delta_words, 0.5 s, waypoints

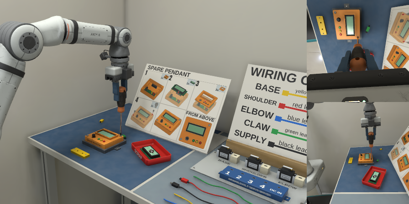R -117 368 1132, 0 100 0, 58 0 81, 32. Camera 566, 1 32 95, 100 -2 0

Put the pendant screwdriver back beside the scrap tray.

R right 9 up 25 near 26 tipaway 1 ccw 26 tipleft 4 close 10
